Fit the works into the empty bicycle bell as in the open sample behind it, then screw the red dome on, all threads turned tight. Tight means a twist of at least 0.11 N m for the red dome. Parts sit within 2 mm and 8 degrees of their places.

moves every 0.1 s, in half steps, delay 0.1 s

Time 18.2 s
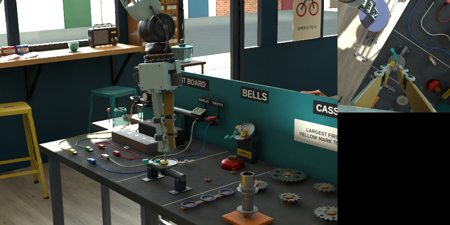C514 R500621654510598482522516596029e427442644

R506508542466400500500
R506510542466402502500
R504510542466402504500
R506508542464400504500
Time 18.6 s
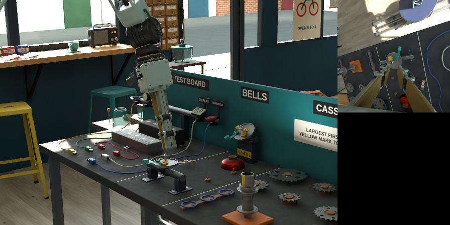C514 R501623662523593471460536584029e425445657

R504508544464402504500
R504510546464402506500
R506512544462404508500
R506512544462404508500
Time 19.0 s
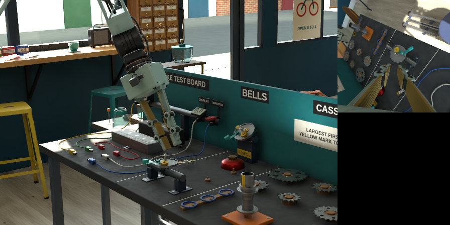C514 R502625671540586470415548524029e423447668

R506512546462404508500
R506510546462404506500
R506512548462404506500
R506514548462404506500
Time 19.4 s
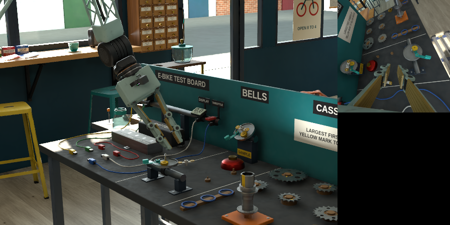C514 R503628681554581479423538449029e423449674

R506516548462404506500
R508518550462402504500
R508520546466410502500
R510520538472422500500
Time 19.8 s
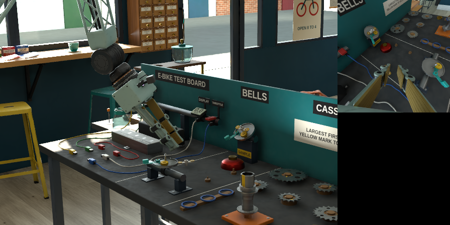C514 R505632692560580495476513404029e425452675

R510520528478438500500
R512518518486458500500
R510514510494478500500
R510510504498492500500
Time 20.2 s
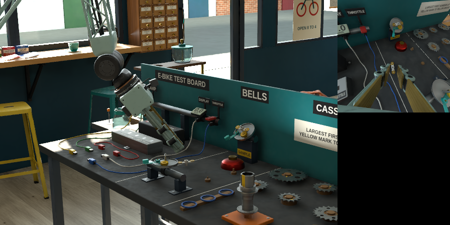C514 R507636697560580505510499400029e430454674

R508508500
R506506500502500500500
hold
hold
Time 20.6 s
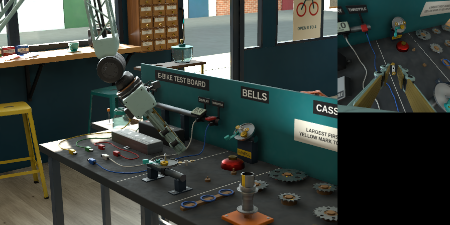C514 R508637697560580506510500401029e432456674

hold
R504506498
R510514500
R518524500
R522528502
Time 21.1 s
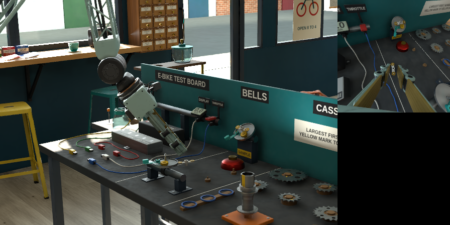C514 R509639696560580506510500401029e434458675

R524530502
R520528502
R514518502
R508510502
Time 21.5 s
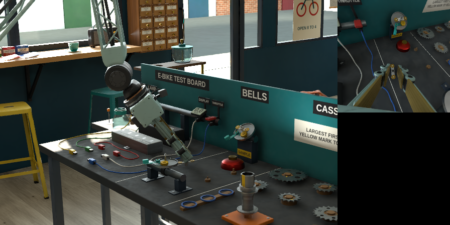C514 R514645697560580506510500400029e440463677

R504506500
hold
hold
R500498500500500500471
